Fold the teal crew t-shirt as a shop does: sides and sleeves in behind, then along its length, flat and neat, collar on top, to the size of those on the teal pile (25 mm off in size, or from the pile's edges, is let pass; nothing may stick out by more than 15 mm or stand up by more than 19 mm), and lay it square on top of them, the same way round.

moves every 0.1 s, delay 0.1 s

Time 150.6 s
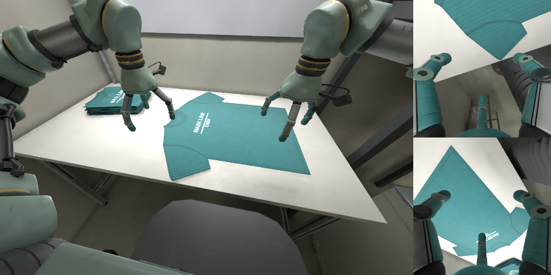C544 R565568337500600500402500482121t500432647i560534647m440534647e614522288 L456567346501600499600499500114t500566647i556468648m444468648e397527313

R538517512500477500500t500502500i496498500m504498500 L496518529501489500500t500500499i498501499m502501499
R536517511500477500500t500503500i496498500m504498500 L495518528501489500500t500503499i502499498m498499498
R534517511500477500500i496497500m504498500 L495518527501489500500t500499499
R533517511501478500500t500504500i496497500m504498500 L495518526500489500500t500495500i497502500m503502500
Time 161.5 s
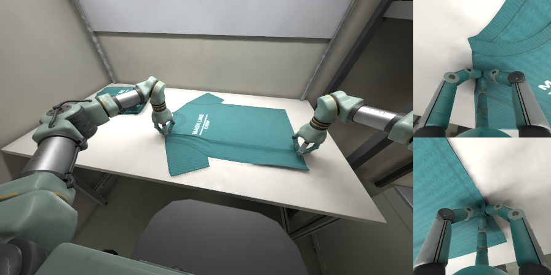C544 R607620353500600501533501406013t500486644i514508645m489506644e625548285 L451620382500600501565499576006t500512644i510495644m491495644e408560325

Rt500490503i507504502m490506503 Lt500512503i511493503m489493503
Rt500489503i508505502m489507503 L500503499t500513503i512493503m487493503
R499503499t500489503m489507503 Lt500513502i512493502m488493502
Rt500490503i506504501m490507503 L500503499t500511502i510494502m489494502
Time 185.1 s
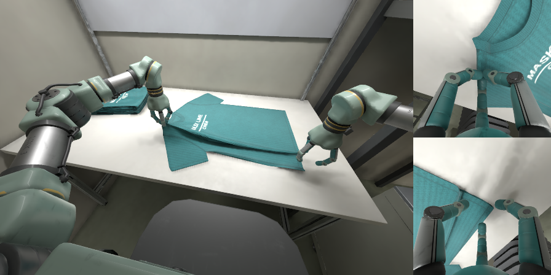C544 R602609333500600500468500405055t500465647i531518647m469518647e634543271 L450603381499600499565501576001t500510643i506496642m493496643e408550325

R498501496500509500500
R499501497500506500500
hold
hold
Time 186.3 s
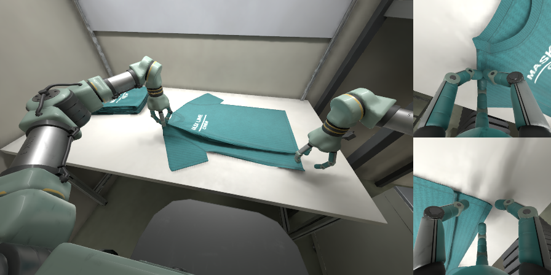C544 R601610333500600500462500408055t500465647i531518647m469518647e635544271 L450603381499600499565501576001t500510643i506496642m493496643e408550325

R492509498500500501500
R492512499
R494514499
R495514499500500500500
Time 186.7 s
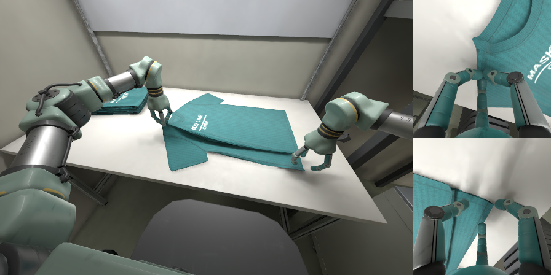C544 R598613333499600500461500408055t500465647i531518647m469518647e634547272 L450603381499600499565501576001t500510643i506496642m493496643e408550325

R497513498
R498511498
R499507499
R500503499
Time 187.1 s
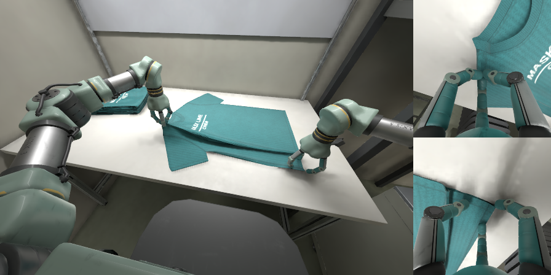C544 R597618332500600500461500408055t500465647i531518647m469518647e634549273 L450603381499600499565501576001t500510643i506496642m493496643e408550325

hold
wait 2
R500500499
R500501499
R500502499
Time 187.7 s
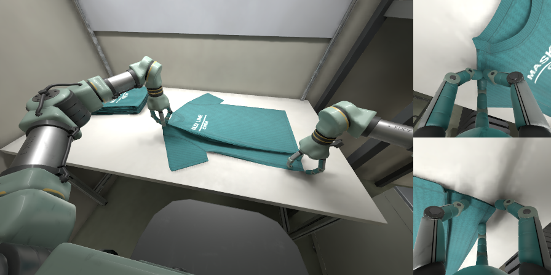C544 R597619332500600500461500408055t500465647i531518647m469518647e634549273 L450603381499600499565501576001t500510643i506496642m493496643e408550325

R500503499
Rt500503499i496498499m504498499
Rt500509498i489494497m511493497
R500502499t500514496i483490494m518490494
Rt500513496i484490494m517490494
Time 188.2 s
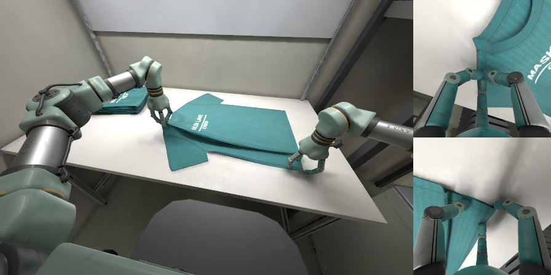C544 R597620333499600500461500408043t500470645i525514645m475515645e634550273 L450603381499600499565501576001t500510643i506496642m493496643e409550325

Rt500510497i488493495m513493495
R499500498t500504500i497498500m504498500
R499500498t500500502i502501503m498501503
R500501499t500498503i505503504m496502504
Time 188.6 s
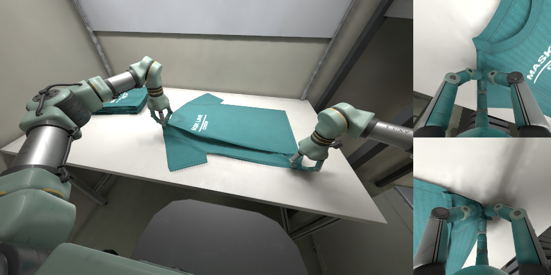C544 R597620332500600500461500408017t500481643i513507642m487507642e634550273 L450603381499600499565501576001t500510643i506496642m493496643e408550325

R500501499t500497503m496502503
R500502499i503502502
Rm497502502
Ri502501501m496502502
Rt500496502i502501501
Rt500493502i504503501m493504502
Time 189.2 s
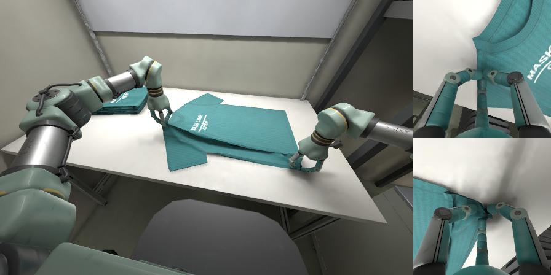C544 R597620333500600500461500408022t500481644i518510645m485509644e634550273 L450603381499600499565501576001t500510643i506496642m493496643e409550326

R500502499t500490503i507504502m491506503
Ri507504502m490506503
R500502499t500490502i507504501m490506502
Rt500491502i506504500m491505502
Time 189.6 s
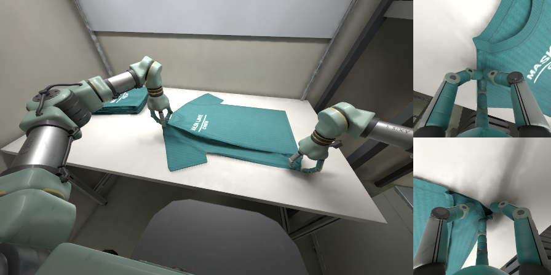C544 R597620333500600500461500408035t500475645i523513646m479512645e634550273 L450603381499600499565501576001t500510643i506496642m493496643e409550326

R500502498t500492502i505503500m492505502
Rt500493502m493504502
Rt500501500i495497499m502499500
Rt500512496i482490493m515491494
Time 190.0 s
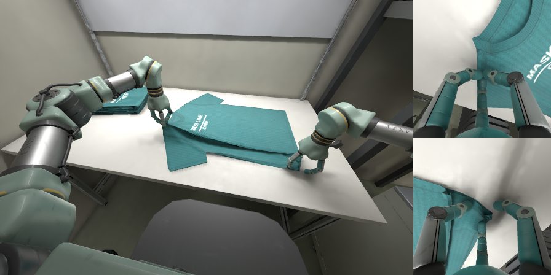C544 R597619333500600500461500408042t500471646i525515646m475515646e634550273 L450603381499600499565501576001t500510643i506496642m493496643e409550326

Rt500522491i471483485m528484486
Rt500525488i470483481m530482481
Rt500517493i481489489m520488488
R500499499t500506499i491496497m510496497
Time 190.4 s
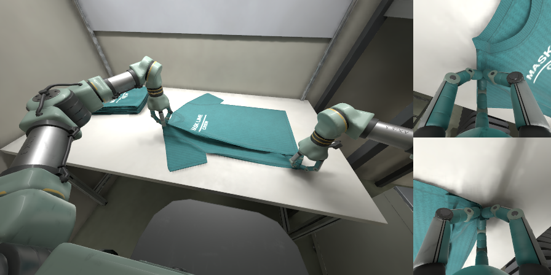C544 R597620332500600500461500408003t500488640i508503638m492504639e634550273 L450603381499600499565501576001t500510643i506496642m493496643e408550325

R500501499t500501502i497500502m504499501
R500502499t500500502i499501502m502500502
R500503499t500502501i498501502m502500502
Rt500501502i499501502m501500502
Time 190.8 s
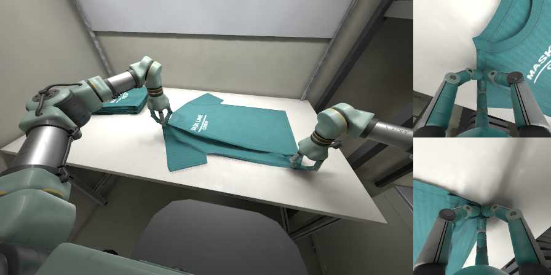C544 R597620333500600500461500408005t500488643i509504642m491505642e634550273 L450603381499600499565501576001t500510643i506496642m493496643e409550325

Rt500500502i500501502m500501502
Rt500498502i501502502m499501502
R500503498t500497502i501502501m498501501
Rt500493503i505503502m494503503
Rt500488503i508505502m490505503
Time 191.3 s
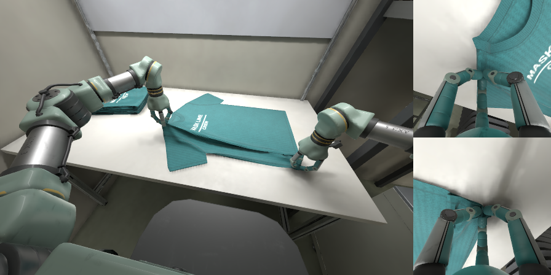C544 R597620333500600500461500408007t500489643i511506645m491506643e634550273 L450603381499600499565501576001t500510643i506496642m493496643e409550326

R500502498t500487503i509505502m489506503
Rt500487503i509505502m488506503
Rt500489503i508505501m489506503
Rt500491503i506504501m490505503
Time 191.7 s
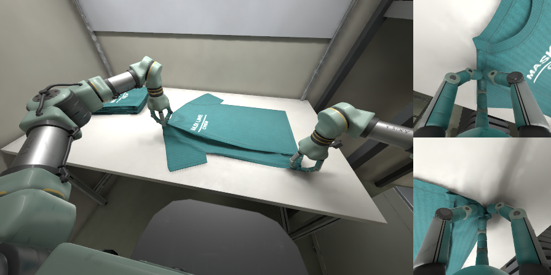C544 R597620333500600500461500408025t500480645i518510646m483510645e634550273 L450603381499600499565501576001t500510643i506496642m493496643e409550326

R500503499t500492503i505503501
R500503499t500500501i496498499m501499500
R500502499t500511496i482490492m515491493
Rt500521490i470483482m527485484
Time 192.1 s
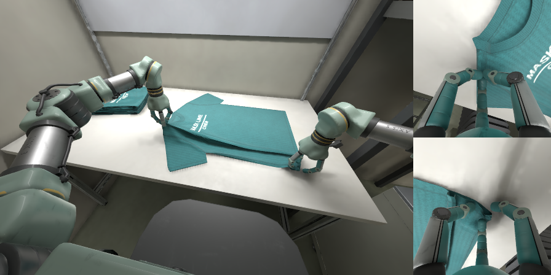C544 R597620333500600500461500408025t500479645i518510645m483510645e634550273 L450603382499600499565501576001t500510643i506496642m493496643e409550326

R500502498t500524487i470483479m529483480
Rt500517490i480488485m521488485
R500500498t500513494i484492490m518491490
Rt500511495i486493492m515493492
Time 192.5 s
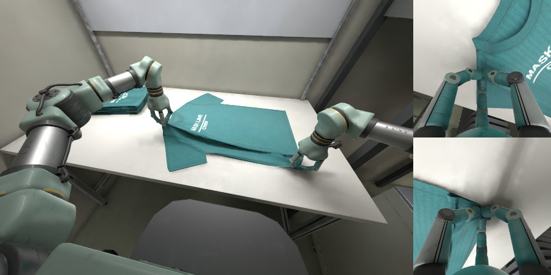C544 R597620332500600500461500408003t500489641i507503640m491504640e634550273 L450603381499600499565501576001t500510643i506496642m493496643e408550325

R500502499t500509496i488495493m513494493
Rt500507498i491496496m510496496
Rt500503500i495499499m506498499
Rt500500501i499500501m502500501
Rt500499501i500501501m501500501
R500502498i500501501m500500501
Rt500498502i501502501m499501501
Rt500501500i496499498m503498499
Rt500506497i490495494m509495495
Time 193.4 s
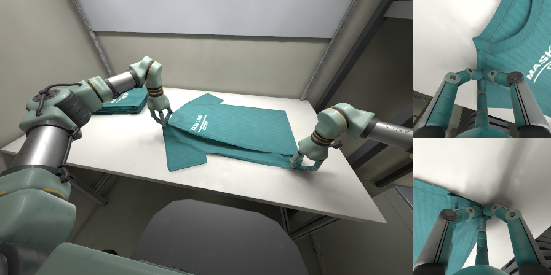C544 R597620333500600500461500408003t500490643i508504643m492504643e634550273 L450603381499600499565501576001t500510643i506496642m493496643e409550325

Rt500513493i482490488m517490488
Rt500518490i476487482m523487482
Rt500522486i472485476m527485477
Rt500522485i471484475m528484475
Rt500522485m529484475
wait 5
R500500499 L500498498
R500497499500500500500 L500497498
R500491499501500500500 L500495497501500499500
R501483500 L499494496502500499500
R501474501502500499500 L499491494503500499500
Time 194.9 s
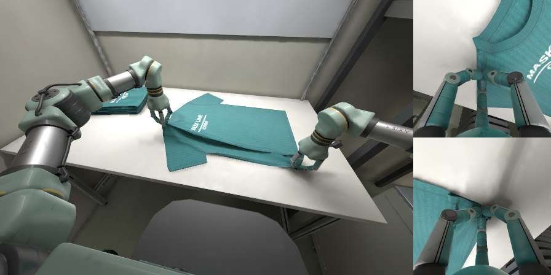C544 R597619332500600500461500408003t500490643i508504643m492504643e634549272 L450603381500600499565501576001t500510643i506496642m493496643e408549325

R501466502503500499500 L498489492503501500500
R502460503503500499500 L498487491503500499500
R502455503504500499500 L498486491504500499500
R503453503504500499500 L498484490504500499500
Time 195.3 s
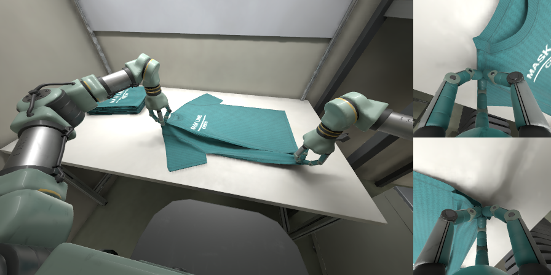C544 R598608334500600504461503408003t500490643i508504643m492504643e634543271 L450599379501600503565497576001t500510643i506496642m493496643e404548323

R502451503504500499500 L498482490504500499500
R502451503504500499500 L498481490504500499500
R502451503504500499500 L498480490504500499500
R502452502504500499500 L498480490504500499500
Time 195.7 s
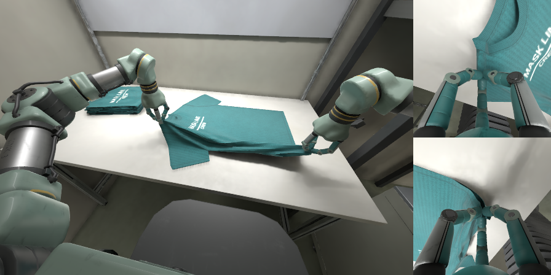C544 R599590335502600509462509408003t500490643i508504643m492504643e634536269 L449593376502600509565492575001t500510643i506496642m493496643e400546320

R502453502504500499500 L498479490504500499500
R502453501504500499500 L498478490504500499500
R502454501504500499500 L498477490504500499500
R502454501504500499500 L498476490504500499500
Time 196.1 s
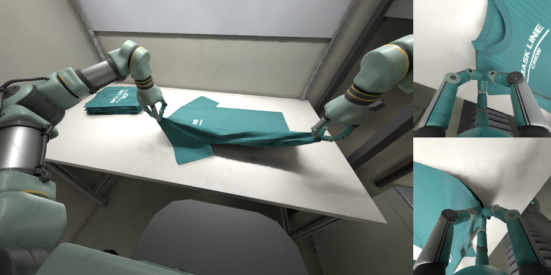C544 R600577336502599513462513409003t500490643i508504643m492504643e633528268 L449587373503599513565489575001t500510643i506496642m493496642e397543318

R502455501504500499500 L499475490505500499500
R502455501504500499500 L498474490505500499500
R502456500504500499500 L498474490505500499500
R502457500504500499500 L498473490504500499500
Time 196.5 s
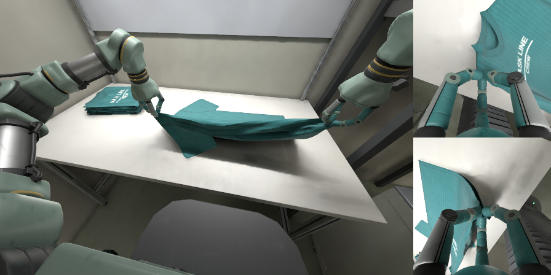C544 R600561337503598518462518409003t500490643i508504643m492504643e631521266 L448578370504598519565483574001t500510643i506496642m493496642e394540315

R502459499504500499500 L498473490504500499500
R502463499504500499500 L498474491
R501467499504500499500 L498477492503500500500
R501472499 L499481493503500500500
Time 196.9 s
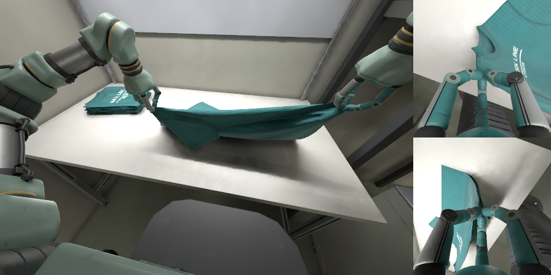C544 R601549338504597522462522410003t500490643i508504643m492504643e629514265 L448571368505597522565480574001t500510643i506496642m493496642e393536313

R501477499503500499500 L499484494
R501484499 L500488495
R500489499 L500491497501500500500
L500495498
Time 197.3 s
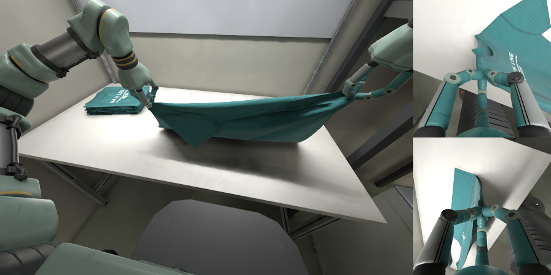C544 R601542338505597525462525411003t500490643i508504643m492504643e627511264 L448566367505597525565478573001t500510643i506496642m493496642e393534312

hold
hold
hold
R500498498
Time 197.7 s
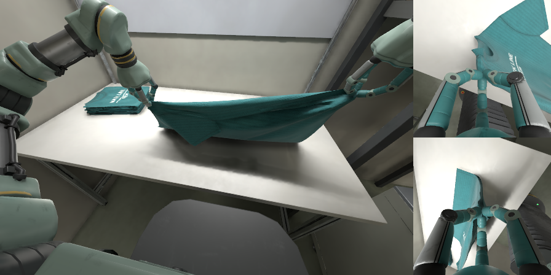C544 R601542338505597525462525411003t500490643i508504643m492504643e627511264 L448566367505597525565478573001t500510643i506496642m493496642e392534312

hold
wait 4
R500498498 L500497497501500499500
R500496496501500500500 L499496496
R499494493 L499493493
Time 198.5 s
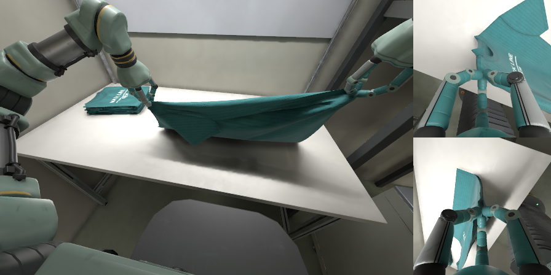C544 R601541337505597525462525411003t500490643i508504643m492504643e627511264 L448565366505596526565477573001t500510643i506496642m493496642e392534312

R498491490502500500500 L498491491502500500500
R498487487503500500500 L498487487503500500500
R498484484504500500500 L497485485504500500500
R497481481504500499500 L496481482504500499500
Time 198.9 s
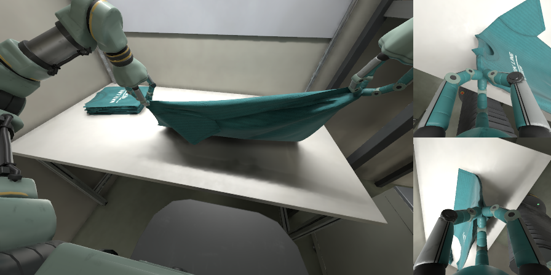C544 R601538334505596528462528412003t500490643i508504643m492504643e628510261 L447562363505596528565475572001t500510643i506496642m493496642e390533310

R496478479505500499500 L496479479505500499500
R495474476506500499500 L495475476506500499500
R495471474507500499500 L495472474506500499500
R495468472507500499500 L495468472507500498500
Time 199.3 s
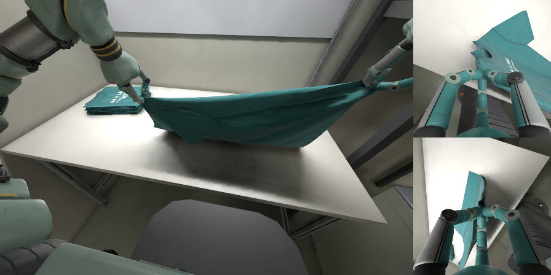C544 R599531327506594534463534414003t500490643i508504643m492504643e630508255 L446555356506594535564470570001t500510643i506496642m493496642e387530305

R495465471507500499500 L495466470507500498500
R495463471508500499500 L494464471508500498500
R494462471508500498500 L494462471508500499500
R494461472508500498500 L494462472508500499500
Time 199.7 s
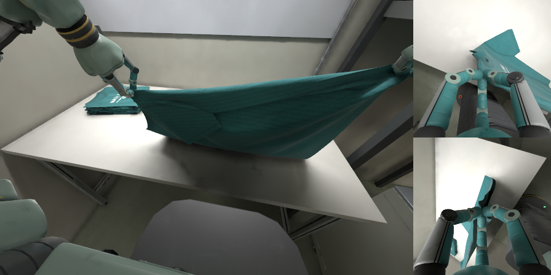C544 R598519319508590542463542417003t500490643i508504643m492504643e630504247 L444544347508590543564462567001t500510643i506496642m493496642e383526300

R495461473508500498500 L495461473508500498500
R495461474508500499500 L495461474508500498500
R496460475508500499500 L495461476508500498500
R496460476508500499500t500523485 L496460477508500499500
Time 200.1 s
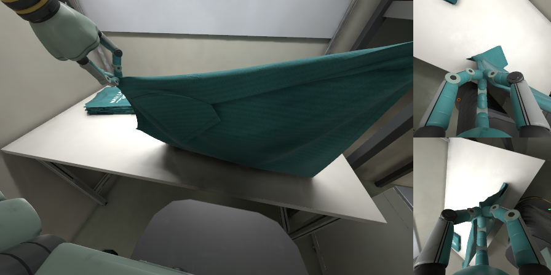C544 R596506311509586551464550421003t500490643i508503643m492504643e629499241 L443531339510585551563455563001t500510643i506496642m493496642e381521295

R496459478508500498500 L496460478508500499500
R496459479508500498500 L496459479508500499500
R496458480509500498500 L496459480508500498500
R497458481509500498500t500523484 L496458481508500498500
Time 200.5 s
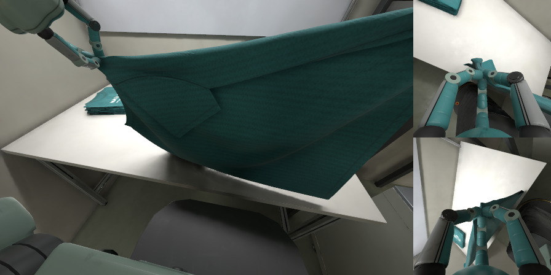C544 R595491303511580560465559427003t500490643i508504643m492504643e625494235 L441516332512580559562447558001t500510643i506497642m493496642e381515290

R497458482509500498500 L497458482509500498500
R497458483508500498500 L497458483509500499500
R497458484508501499500 L497458485508500499500
R498459486508501499500 L498459486508500499500
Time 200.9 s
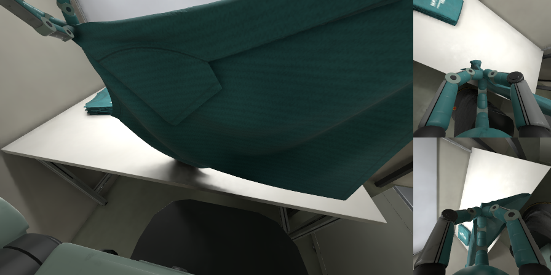C544 R594477298512574567466566433003t500490643i508504643m492504643e621488230 L440502327513573567561441553001t500510643i506497642m493496642e382508285

R498462488508500499500 L498461488507500498500
R499465490507500498500 L498465490507500499500
R499468491506500499500e488489499 L498469491506499499500
R499472493505500499500e489491503 L499473493506499499500
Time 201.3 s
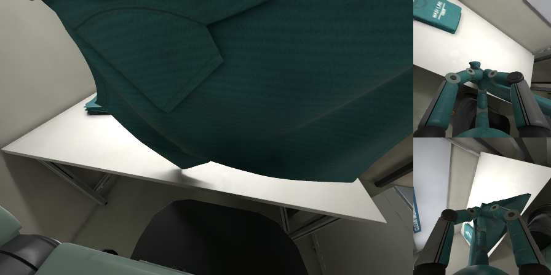C544 R593467296513569572467571438003t500490643i508504643m492504643e616484227 L440492325514569572560437549001t500510643i506497642m493496642e384502281

R499476494505500499500e492493505 L499476494505500499500
R499481495504500499500e492494503 L500480495504500499500
R500484496e494495502 L499484496503500499500
R500488496502500500500e495497502 L499488496
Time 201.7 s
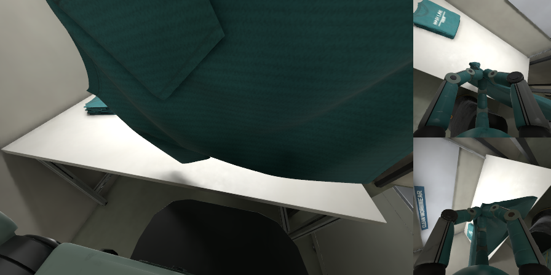C544 R593460295514565575468574441003t500490643i508504643m492504643e613482228 L440485323514565575559434546001t500510643i506497642m493496642e385499279

R500492497502500500500 L499492498502500500500
L500495498
hold
R500498499
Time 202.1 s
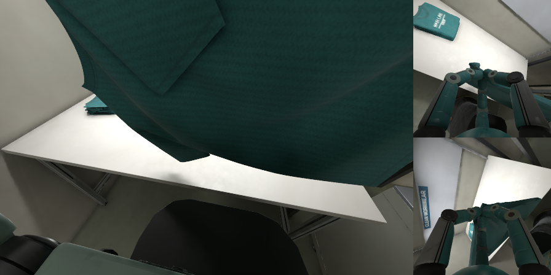C544 R593458294514564576468575442003t500490643i508503643m492504643e613481228 L439483323514564576559433545001t500510643i505497642m493496642e386498278

hold
R500498498
hold
hold
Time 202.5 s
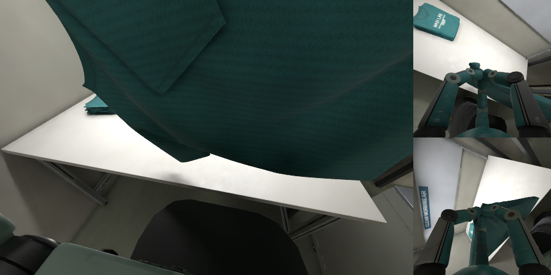C544 R593458294514564576468575442003t500490643i508503643m492504643e612481228 L440483323514564576559433545001t500510643i505497642m493496642e386498278

hold
L500499499
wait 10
R500499497 L500499497499500500500
R500500496500501499500 L499500496
R499501493 L499501493
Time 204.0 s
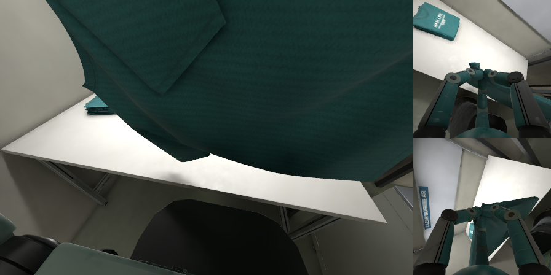C544 R593458294514564576468575442003t500490643i508503643m492504643e612481228 L440483323514564575559434546001t500510643i505497642m493496642e386498278

R499502491e503502500 L498502491
R498504488500500500500e506504500 L498504489
R498506486e507506500 L498506487
R498508484e508507497 L497508485
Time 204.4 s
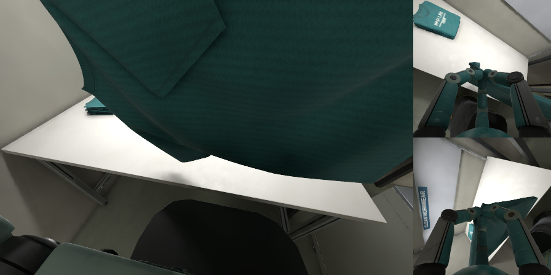C544 R593460291515564575468575442003t500490643i508503643m492504643e614482227 L439485319514564575559434546001t500510643i505497642m493496642e384499277

R498511483e510508496 L497510483
R497513483e511509496 L497513482
R496516483 L497516482
R497519483 L497520483e491513502
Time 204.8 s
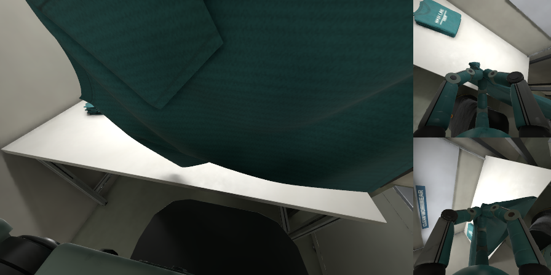C544 R592465285515564575468575442003t500490643i508503643m492504643e618485226 L438490314514564575559434545001t500510643i505497642m493496642e382502276

R497522485 L497522486
R499523490 L498522491
R500523497 L499522497
R502520507 L501520507
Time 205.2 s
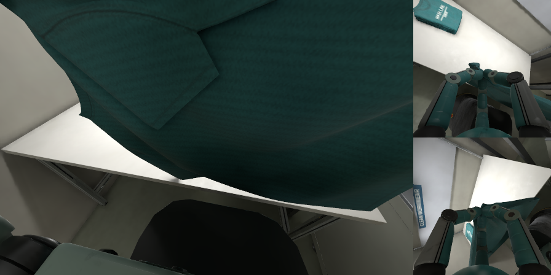C544 R591472283515564576468575443003t500490643i508503643m492504643e623490225 L437497312514564575559434545001t500510643i505497642m493496642e379506277

R503518514 L503518515
R504515520 L504515520
R504512522 L504512522
R505509522 L504510522
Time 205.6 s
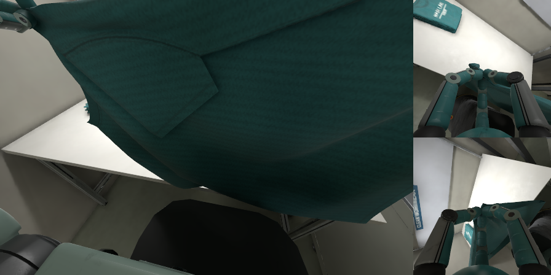C544 R592478289514564575468575442003t500490643i508503643m492504643e626494230 L438503317514565575559434546001t500510643i505497642m493496642e378511281

R505508523499500500500 L505508523500500500500
R505507523 L505507524
R505507525 L505506525499500500500
R505507525 L505507525
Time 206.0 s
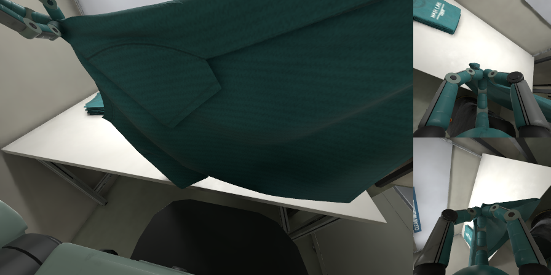C544 R594481298514565574468574441003t500490643i508503643m492504643e627496235 L440506327514565574559434546001t500510643i505497642m493496642e379513285

R505508524 L505508524
R505508522500500500500 L505509522
R504510521499500500500 L504510521500500500500
R504511520 L504511520
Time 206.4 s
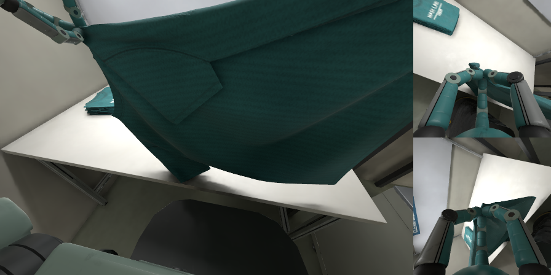C544 R595484305514566574468574441003t500490643i508503643m492504643e628498240 L442509334514566574559435547001t500510643i505497642m493496642e380515289

R504512520 L504512520
R504513520 L504513520499500500500
R505514520500500501500 L503514520
R504515519 L503515520
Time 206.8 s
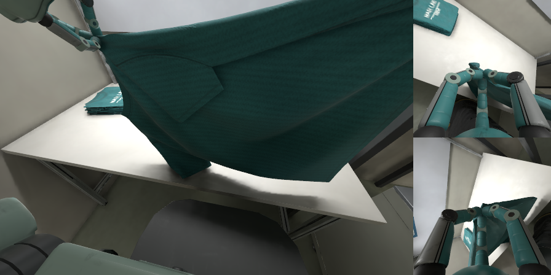C544 R597489312514566574468573440003t500490643i508503643m492504643e629501245 L443514341514567573559435548001t500510643i505497642m493496642e381518292

R504516519 L504516519
R504517518499500500500 L504516518500500501500
R504517519 L504516518
R504517518 L503517518
